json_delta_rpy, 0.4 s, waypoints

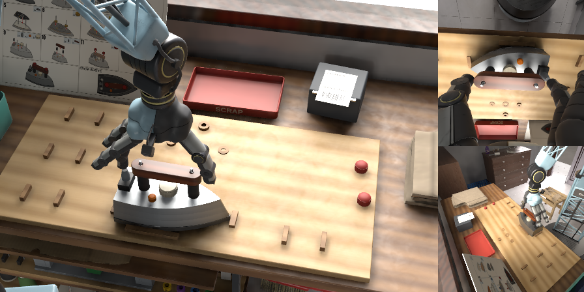R 499 -277 141, 1 1 -100, 30 95 1, 150, tips 0 -88 176, 30 124 157, 0 86 178, -30 124 157. Base. Camera -401 -324 1088, 71 -5 -71, -8 -100 -2

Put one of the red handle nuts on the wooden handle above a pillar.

{"arm": {"position": {"x": -0.7, "y": -20.2, "z": 32.8}, "rotation": {"roll": -0.4, "pitch": 0.2, "yaw": -2.0}, "thumb": {"thumb_x": 0.0, "thumb_y": -0.1, "thumb_z": -0.1}, "index": {"index_x": 0.0, "index_y": 0.5, "index_z": 0.2}, "middle": {"middle_x": 0.0, "middle_y": 0.6, "middle_z": -0.1}, "ring": {"ring_x": 0.0, "ring_y": 0.8, "ring_z": -0.2}}}
